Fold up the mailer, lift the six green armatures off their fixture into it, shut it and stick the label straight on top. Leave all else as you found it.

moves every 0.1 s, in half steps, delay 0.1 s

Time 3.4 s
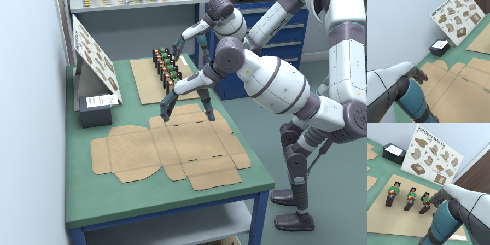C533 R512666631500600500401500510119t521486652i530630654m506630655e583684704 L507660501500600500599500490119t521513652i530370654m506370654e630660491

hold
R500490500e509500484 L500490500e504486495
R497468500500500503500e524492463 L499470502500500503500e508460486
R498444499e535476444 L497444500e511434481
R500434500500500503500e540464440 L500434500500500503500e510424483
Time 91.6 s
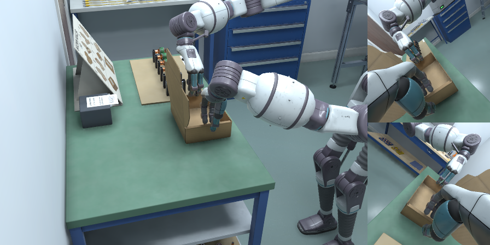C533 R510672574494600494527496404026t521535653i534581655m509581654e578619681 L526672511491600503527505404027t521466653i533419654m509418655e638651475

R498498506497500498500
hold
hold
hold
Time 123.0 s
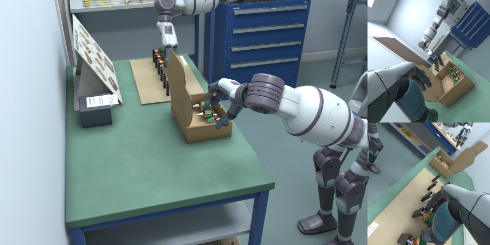C533 R483676650483598512522516404045t522526653i534592655m509592654e586609703 L527652492458587525525537411062t521483653i534401654m509401654e653656468

Rt500507500
Ri500499500
Rt500505499i499495499m500496499
Rt501514496i499489498m499490497
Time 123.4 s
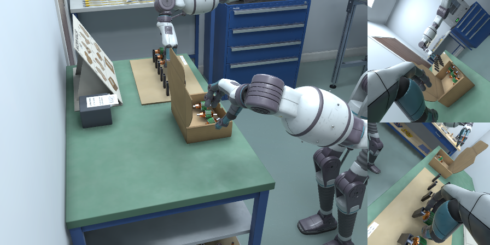C533 R483676650483598512522516404038t522533653i534591655m509592655e586609703 L527652492458587525525537411062t521483653i534401654m509401654e653656468

Rt502525492i498484496m499485495
Rt502525491i498485496m499486495
R499498502t502526491i498483496m500485495
R500488500m500485496
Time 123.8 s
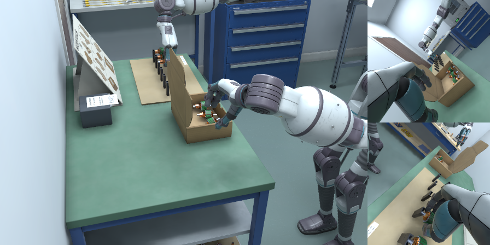C533 R483677650483598512522516404030t522538652i533588654m508588653e586609703 L527652492458587525525537411062t521483653i534401654m509401654e653656468

R500472500
R502450501498500503500
R502436501494500505500
R503428502487498511500
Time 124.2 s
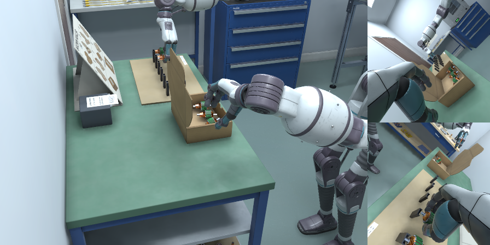C533 R483668650481598511522515404030t522537652i533587654m508587654e587607705 L527652492458587525525538411062t521483653i534401654m509401654e653656468

R503430502482498514500
R504456505
R502484501
R498498499497500500500
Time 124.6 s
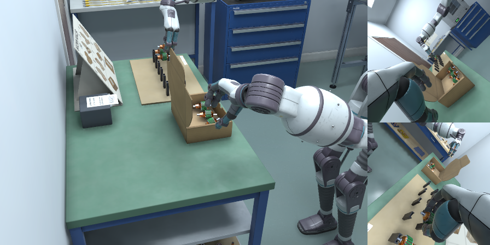C533 R483659650475597503522509403030t522537652i533587654m508587654e590605710 L527652492458587525525537411062t521483653i534401654m509401654e653656468

hold
R500498500
R508500476e498496499
R521500434500502500500e498500496
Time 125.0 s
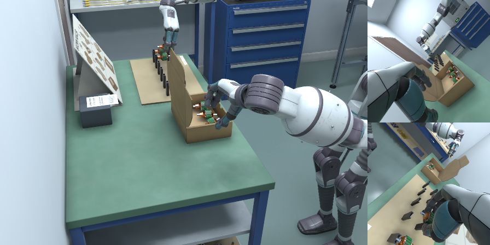C533 R483659649474597502522508403030t522537652i533587654m508587654e590605711 L527652492458587525525537411062t521483653i534401654m509401654e653656468

R530498396e494506491
R535500383500504500500e492512484
R534500384e488512479
R532496387e484512474
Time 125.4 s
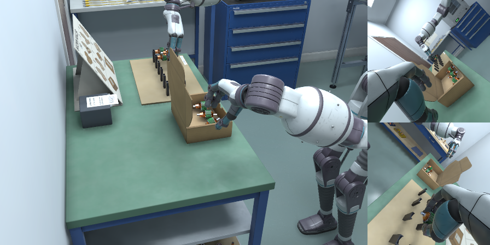C533 R489659627474597503519509402030t522537652i533587654m508587654e589607708 L527652491458587525525537411062t521483653i534401654m509401654e653656468

R533500389500502500500e481512469
R533502386e478516462
R530498383499502502500e476512458
R530500383500502500500e475514452
